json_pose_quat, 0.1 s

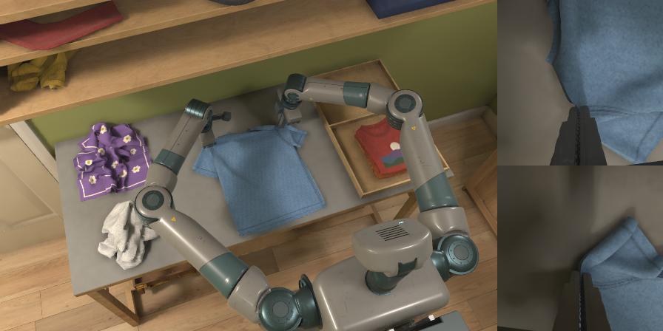R 756 -23 837, 16 9 -98, -99 1 -16, 3. L 756 255 837, 16 -9 -98, -99 -2 -16, 2. Base. Camera -106 368 2191, 47 -14 -87, -30 -95 -1
{"right": {"position": [0.756, -0.023, 0.837], "rotation": [0.090, -0.704, 0.704, -0.026], "gripper": 0.003}, "left": {"position": [0.756, 0.255, 0.837], "rotation": [0.024, -0.707, 0.701, -0.090], "gripper": 0.002}, "base": [0.000, 0.000, 0.000]}

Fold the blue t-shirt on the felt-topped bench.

{"right": {"position": [0.789, -0.022, 0.826], "rotation": [0.102, -0.702, 0.704, -0.039], "gripper": 0.002}, "left": {"position": [0.789, 0.256, 0.827], "rotation": [0.041, -0.705, 0.701, -0.102], "gripper": 0.001}}
